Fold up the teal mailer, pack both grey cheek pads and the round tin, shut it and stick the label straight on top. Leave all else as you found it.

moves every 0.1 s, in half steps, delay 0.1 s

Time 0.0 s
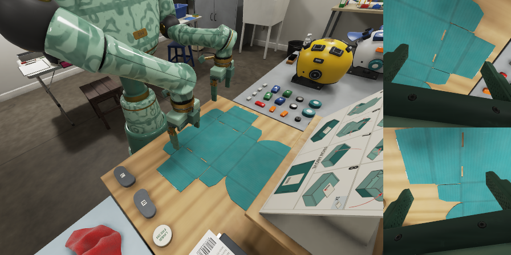C543 R488610354500600500557500582110e437511328 L523607415500600501557500582110e472550465

hold
R500500502
R499498506502502500500
R499498514508508499500
R498496522514512499500e496500496
R499494532518518500500e496498496
R500490540522522500500e493500495
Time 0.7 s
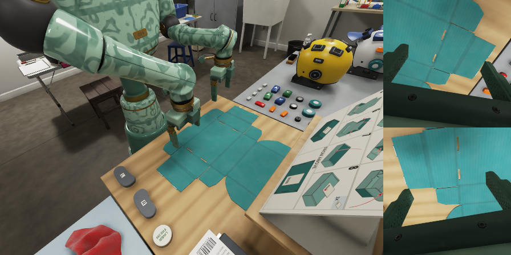C543 R488610358501600507563494578110e436511328 L524607414500600501557500582110e472550465

R502486548528528499500e491500493
R505480554532534501500e489500493
R509474557536538503500e487502493 L498498500
R514466563540542502500e485502491
R520456562545548504500e483500490
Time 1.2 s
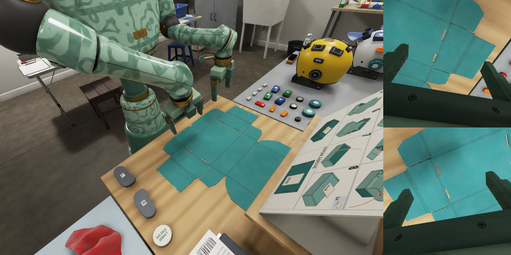C543 R489604372505594534583477551110e433512326 L523607414500600501557500582110e472550464

R526448560547554506500e481498488
R535440555551560507500e483502490
R542432546553562511500e479502488
R549424536555566513500e477502488
R559420525558570515500e479502490
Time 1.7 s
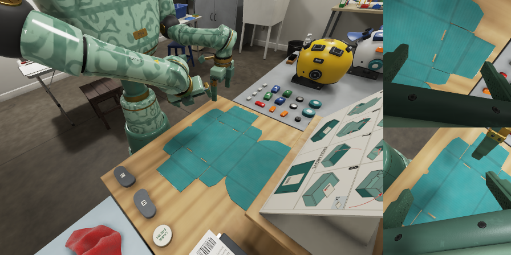C543 R498589387526572565596475488110e428511322 L523607414500600501557500582110e472551464

R570416516560574519500e483502493
R581414509564578522500e492504499
R591416504566580524500e502504504
R594422497569582528500
R589434488569584532500
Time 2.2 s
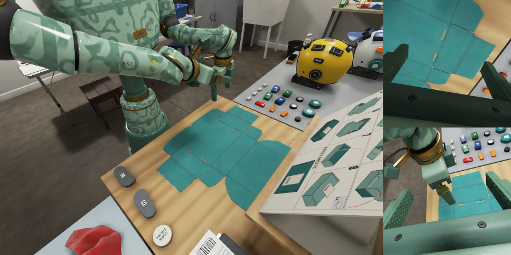C543 R516569390560544567569515429110e428511322 L523607414500600501557500582110e472550464

R577450481570584536500
R560468476570582540500
R544486476568580544500
R524504478565576548500
R505518486561572549500e522506520
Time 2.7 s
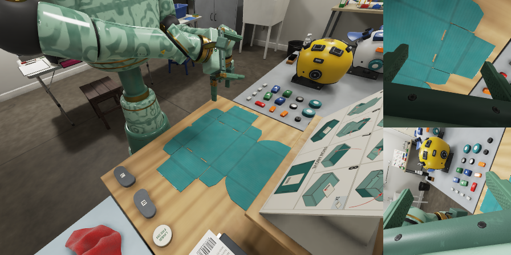C543 R536557384586541530483579440110e435512327 L523607414500600501557500582110e472551464

R485528493555568549500e522504520
R468534501549566552500e524500518
R455534510541560552500e524500518
R445532517535554551500e522498518
R436526522529548550500e522498518
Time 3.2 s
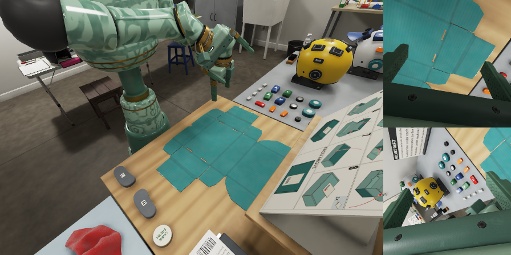C543 R529566384569572506428569506110e440512332 L523607414500600501557500582110e472550464

R430520525520544548500e522498518
R430514526514538547500
R432506526510530541500
R434502524507526537500e515496515
R438496522505522534500e513498515
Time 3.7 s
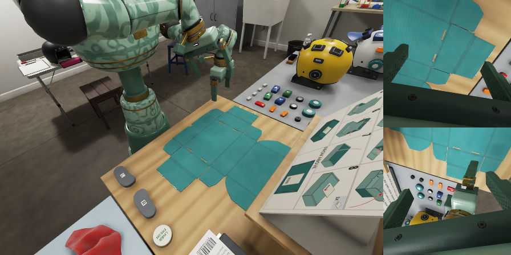C543 R512570389538592500416535541110e444512335 L523607415500600501557500582110e472551464

R446494519501516530500e513498513
R453492514498512526500e513498511
R461490512500510522500e511498509
R469490509499508516500e509498507
R477492508497504512500e507498507
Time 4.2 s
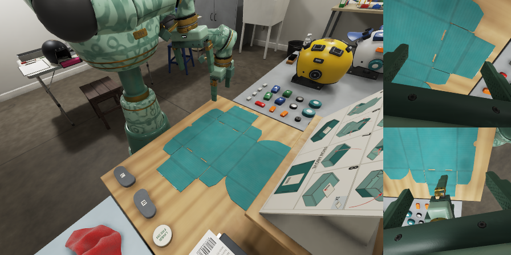C543 R497568394511599497418511556110e447511338 L523607415500600501557500582110e472551464

R482494506499502508500e505498506
R490496503501502506500e502500504
hold
hold
L501482486494538503488
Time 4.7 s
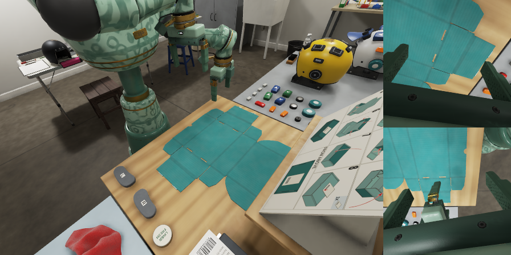C543 R494567395505600496418507557110e448511339 L523607415500600501557500582110e472550465

R498500502 L501466472489578507475
L503458468487592507500
R500500500 L503460468486594505488
L503460468484594503500
L501458468480592502488
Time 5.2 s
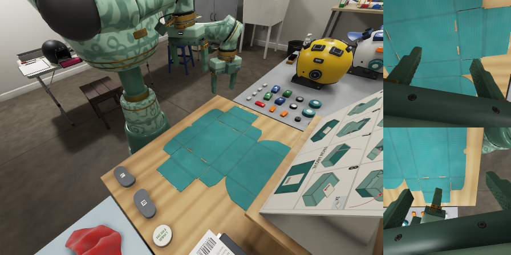C543 R494567395506600496418507557110e448511339 L524599408493600493594509532073e480549465

L503458468478592500500
L503458468478592498488
L501458466476590496500
L501460466473590494488
L501458468473590492500
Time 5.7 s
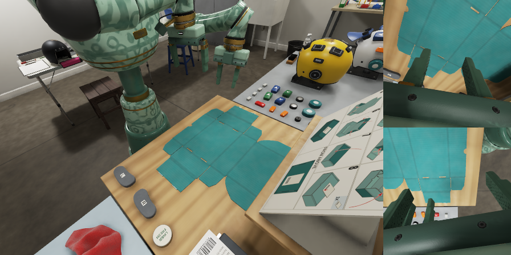C543 R494567395506600496418507557110e448511339 L525587398483597482580503440038e494544465

L503458468471590491487e531484487
L503458468469588489500e525484486
L503458468467586487488e523482486
L503458468464586485500e523482484
L501458468464586483488e520482482
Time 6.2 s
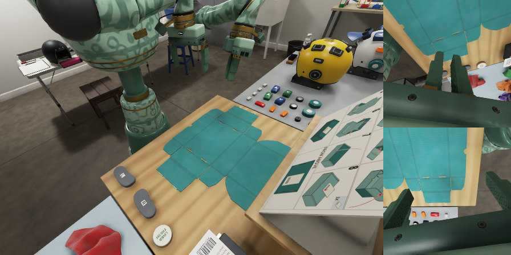C543 R494567395506600496418507557110e448511339 L526576389474593473509474404012e502539461

L501456466462586481500e518482480
L503460468462578483500e514484479
L502476482475548488500
L499492494
hold
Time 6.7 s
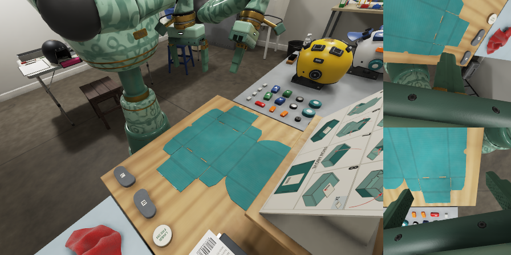C543 R494567395506600497418507557110e448511339 L527567382468588465449453428000e505536458

L498498500500500500500
hold
hold
B498506495
B495515487
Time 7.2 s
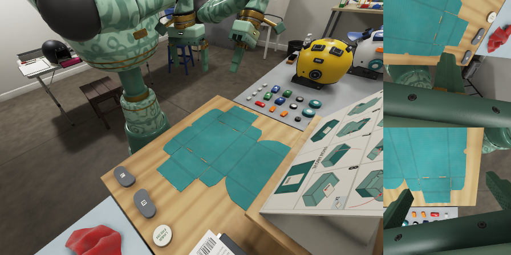C543 R494567395506600497419506558110e447511340 L527567381468588466449453428000e505536458

R501498506498500500500 B493525478
R501498508 B491532472
B490536469
B489536469
B490532471
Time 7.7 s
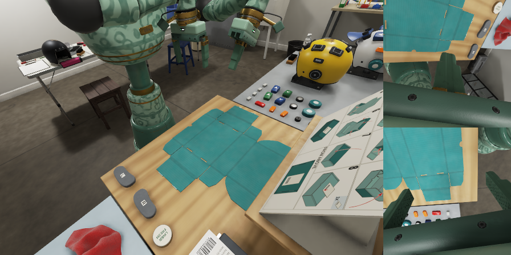C543 R496567404505600495424507565110e445511351 L527567388465588468443453433000e511536464

B493525477
B496516486
hold
hold
hold
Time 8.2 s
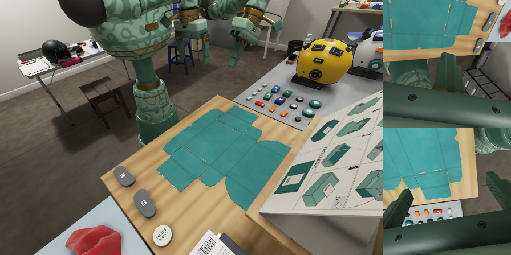C543 R497567409505600495428507569110e443511361 L528567391463588470439453436000e517536469

hold
hold
hold
hold
hold
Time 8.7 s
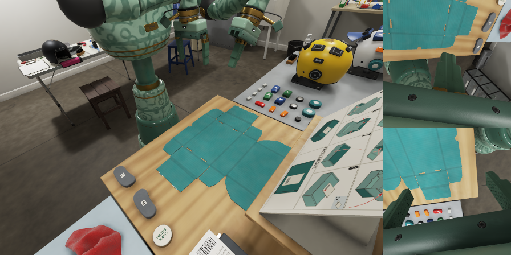C543 R497567409505600495428507569110e443511361 L528567391463588471439453436000e517536469

R498500500 L498500500
R500506502e504498496 L500506502e511504507
R500516502e507500493 L500516502e523510512
R500526500e509508491 L500526500e527518514
R500534500e509516491 L500536500e525526512
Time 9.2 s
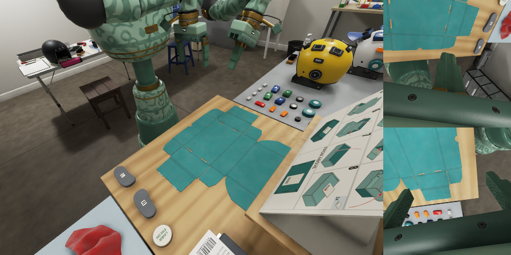C543 R497570409505600495428507569110e444512360 L527571391463588471439453436000e520539471

R498544500e507526493 L500544500e523532512
R500550500e508532495 L498550500e519536510
R500550500e506534495 L500550500e517536508
R500544500e508532495 L500544500e515536507
R500538500e507530493 L500538500e514536505
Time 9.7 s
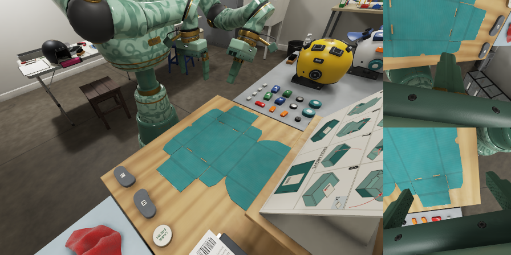C543 R497583408505600495428507569110e446520358 L527584390463588471439453436000e525548474

R498540500e508532495 L498540502e512538505
R498538500e506534495 L500538502e512536505
R500536500e508532495 L500536500e512534503
R500540500e508532495 L500538500e512536503
R498540500e508534495 L498540500e512538503
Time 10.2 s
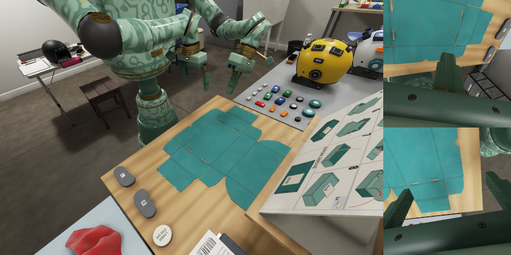C543 R497593408505600495428507569110e447527357 L527593390463588471439453436000e528556475

R500540500e508534495 L498542500e514538503
R500538500e510534495 L500540500e514536503
R498540502e510534495 L500540502e512538503
R498540502e510534495 L500540502e512538503
R500540500e509534493 L498540500e514538503
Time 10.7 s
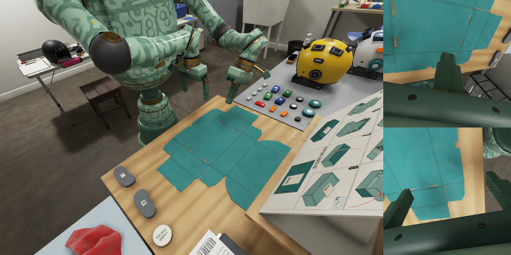C543 R497606409505600495428507569110e450538355 L527606391463588471439453436000e532568476

R500538500e509534493 L498538500e516536501
R500540500e509532493 L500538500e514536503
R500538502e511530493 L500536500e514534501
R498536502e511530493 L500538500e516534503
R498538500e511530493 L500538502e518534502
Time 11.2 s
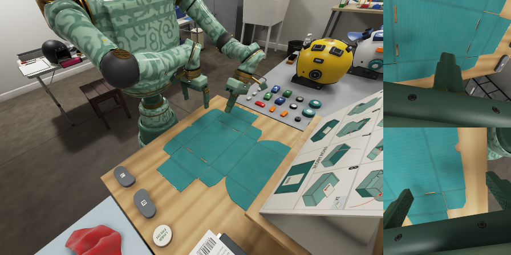C543 R497615409505600495428507569110e452546354 L527615390463588470439453436000e535576477

R500538500e513528493 L500536502e518534502
R500530500e515522491 L498530500e522530502
R498520500e515512493 L498520500e522522502
R498510500e512500495 L500508500e518506500
R500502500e506494499 Le510496501
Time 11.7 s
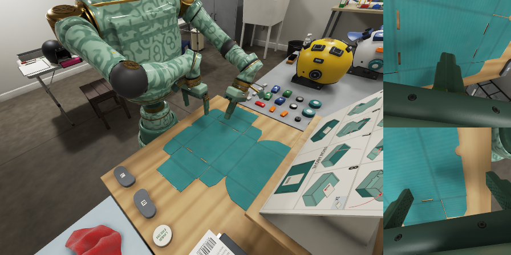C543 R497623408505600495428507569110e456552352 L527623390463588470439453436000e542584478

L498500502
hold
hold
hold
Re494516501
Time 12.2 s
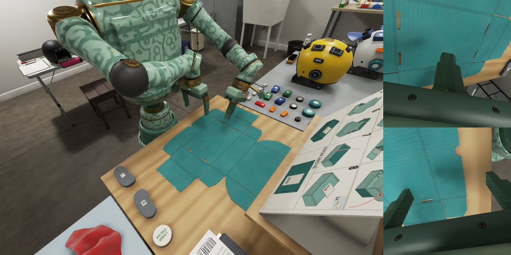C543 R497623408505600495428507569110e457551352 L527623390463588470439453436000e542584478

Re482546502
Re474566504
R500500500e471570511
Re471570517
Re472568521
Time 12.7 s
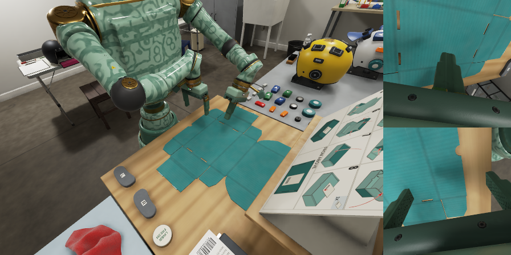C543 R497623408505600495428507569110e452563353 L527623390463588470439453436000e542584478

Re482546518
hold
hold
hold
R500536500500500500483 L493526493
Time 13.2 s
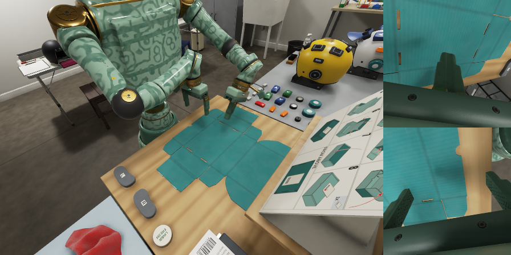C543 R497623408505600495428507569110e448572356 L527623391463588470439453436000e542584478

R502574500500500500465 L485552487
R502590498 L483562486
R502584498 L483560486500500500500
R500560500 L485562485
R498534502 L485558487
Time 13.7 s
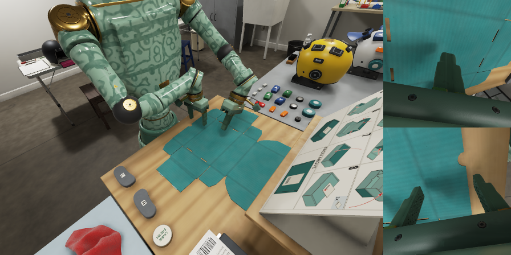C543 R497642408504600495428506569075e443582361 L524637387462588471439453436000e536589475

R498524502 L489542491
R500522500 L496524496
L500518502
R500508500 L500516502
L502510500
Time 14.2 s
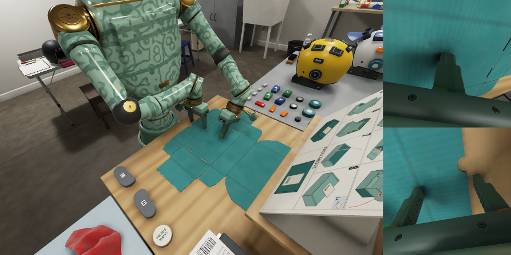C543 R497646408504600495428506569075e442584363 L522646385462588471439453437000e532591472

L502508500502500500500
hold
hold
R509506491 L500514500
R516504482 L498520500
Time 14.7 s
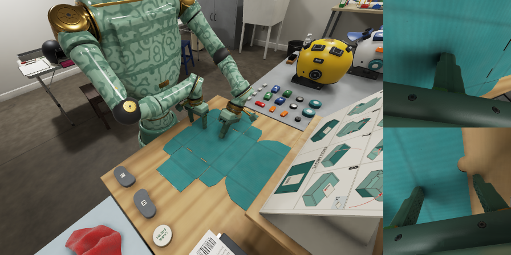C543 R497646408504600496428506569075e442584363 L522646385462588471439453436000e532591472

R520502478 L496520504
R518502482 L495518507
R515498485 L493518507
R513494485
R513488485
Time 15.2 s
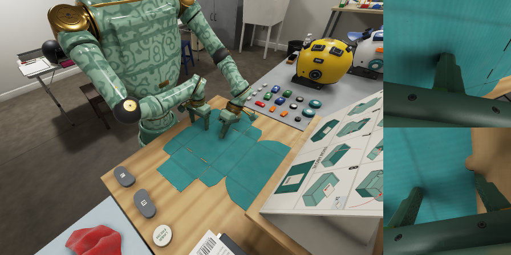C543 R499647406503600497427504569079e442584363 L522646385463588470439452437000e532592473

R513484485
R513482485495502494506
R513482485
R515482485e502496496
R515482485e502496496
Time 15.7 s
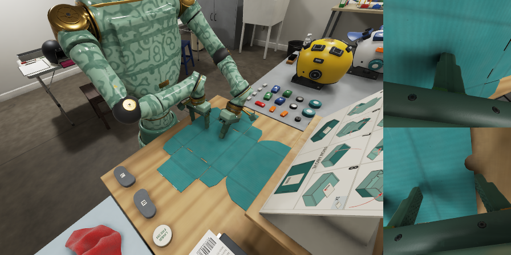C543 R500643406503600497428505569080e443582361 L522647385463588469439452437000e532592473

R516482482
R516480482
R518480480496500496500
R514482481
R493484493 L494516505
